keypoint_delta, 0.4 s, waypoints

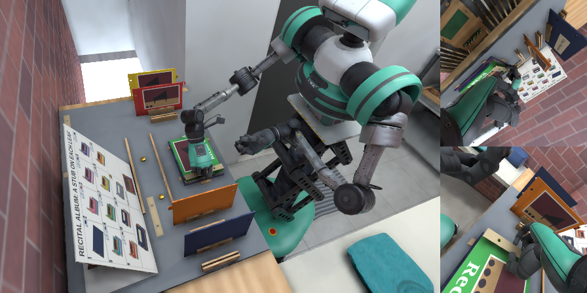R 27 824 604, 1 100 2, 38 1 -93, 9, tips 17 30 107, 18 63 108, 7 45 62, -10 43 56, -22 42 51. L 148 679 637, -80 -51 -32, 47 -86 20, 10, tips 15 -34 124, 24 -59 126, 6 -59 125, -10 -41 66, -21 -39 60. Base. Camera 868, 8 74 67, 99 -11 0

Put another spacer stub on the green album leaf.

R500512500502500492496499508t500507496i501491496m500500500r500500500l500500500 L500500500t500500500i500500500m500500500r500500500l500500500 B500500500
